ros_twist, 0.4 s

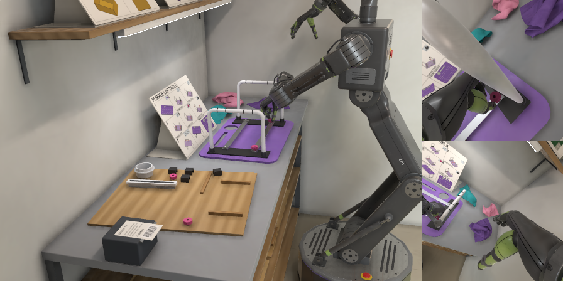R 353 -346 410, -1 0 -100, 100 -1 -1, 96, tips 15 -12 123, 21 106 124, 4 106 125, -13 107 122, -28 104 102. L 449 -118 44, -13 1 -99, -98 16 13, 6, tips 2 -33 124, 26 -63 126, 7 -44 69, -10 -42 62, -22 -41 55. Base. Camera -176 1846 742, 41 -84 -36, -91 -42 -5

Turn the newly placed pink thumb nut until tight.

right_twist: {linear: {x: 0.000, y: 0.000, z: 0.000}, angular: {x: 0.00, y: 0.00, z: 0.00}}
right_gripper: {position: 0.096}
right_thumb: {thumb_x: 0.000, thumb_y: 0.000, thumb_z: 0.000}
right_index: {index_x: 0.000, index_y: 0.000, index_z: 0.000}
right_middle: {middle_x: 0.000, middle_y: 0.000, middle_z: 0.000}
right_ring: {ring_x: 0.000, ring_y: 0.000, ring_z: 0.000}
right_little: {little_x: 0.000, little_y: 0.000, little_z: 0.000}
left_twist: {linear: {x: 0.000, y: 0.000, z: 0.000}, angular: {x: 0.00, y: 0.00, z: 0.00}}
left_gripper: {position: 0.005}
left_thumb: {thumb_x: -0.030, thumb_y: 0.038, thumb_z: 0.005}
left_index: {index_x: 0.023, index_y: -0.033, index_z: 0.007}
left_middle: {middle_x: 0.000, middle_y: 0.000, middle_z: 0.000}
left_ring: {ring_x: 0.000, ring_y: 0.000, ring_z: 0.000}
left_little: {little_x: 0.000, little_y: 0.000, little_z: 0.000}
cmd_vel: {linear: {x: 0.000, y: 0.000}, angular: {z: 0.000}}
